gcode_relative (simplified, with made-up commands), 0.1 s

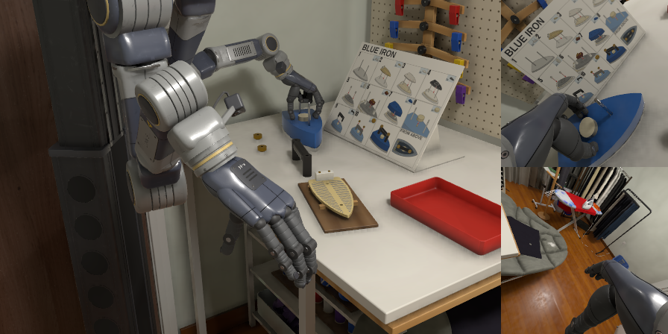R 302 -420 1040, 0 0 -100, 94 -34 0, 96, tips 15 -12 123, 21 106 124, 4 106 125, -13 107 122, -28 104 102. L 279 583 891, 0 0 -100, -95 -31 0, 54, tips 15 -12 125, 23 -81 126, 7 -81 125, -10 -40 66, -22 -39 59. Base. Camera 394 -1030 1441, -16 90 -41, 99 16 -4

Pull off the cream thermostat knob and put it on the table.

T2 G91 G1 X0.0 Y0.0 Z0.0 A0.0 B0.0 C0.0 S48.9
T2 M100 (thumb) -0.1 -4.9 0.0
T2 M100 (index) 0.0 5.1 0.0
T2 M100 (middle) 0.0 5.1 0.0
